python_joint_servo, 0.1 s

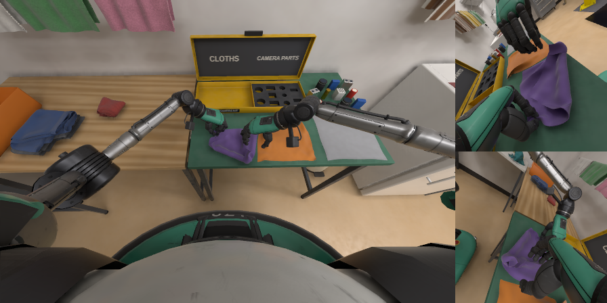R joints 59 58 -80 111 82 -45 -26, 402 -105 85, -1 0 -100, 30 95 0, 48, tips 15 15 124, 21 78 125, 4 78 125, -13 79 122, -28 81 109. L joints 44 23 -51 70 75 -63 -58, 505 47 14, 1 0 -100, -13 99 -1, 5, tips 15 -33 123, 21 -46 124, 4 -60 122, -13 -49 122, -28 -51 109. Torso joints 327. Base. Head 0 57. Camera 89 0 567, 50 0 -87, 0 -100 0
right.servo_j([1.035, 1.006, -1.399, 1.939, 1.440, -0.784, -0.454])
right.gripper.move(0.048)
right.move_thumb(0.015, 0.015, 0.124)
right.move_index(0.021, 0.078, 0.125)
right.move_middle(0.004, 0.078, 0.125)
right.move_ring(-0.013, 0.079, 0.122)
right.move_little(-0.028, 0.081, 0.109)
left.servo_j([0.764, 0.400, -0.895, 1.221, 1.310, -1.103, -1.014])
left.gripper.move(0.005)
left.move_thumb(0.015, -0.033, 0.123)
left.move_index(0.021, -0.046, 0.124)
left.move_middle(0.004, -0.060, 0.122)
left.move_ring(-0.013, -0.049, 0.122)
left.move_little(-0.028, -0.051, 0.109)
torso.move(0.327)
base.move(0.000, 0.000, 0.000)
head.move(-0.002, 0.998)

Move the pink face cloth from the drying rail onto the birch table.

right.servo_j([1.042, 0.983, -1.389, 1.888, 1.492, -0.804, -0.528])
right.move_thumb(0.015, 0.015, 0.125)
left.servo_j([0.765, 0.407, -0.890, 1.225, 1.315, -1.111, -1.017])
left.gripper.move(0.000)
left.move_thumb(0.018, -0.057, 0.114)
left.move_index(0.019, -0.033, 0.117)
left.move_middle(0.004, -0.058, 0.122)
left.move_ring(-0.013, -0.047, 0.122)
left.move_little(-0.028, -0.049, 0.109)
head.move(0.001, 0.998)
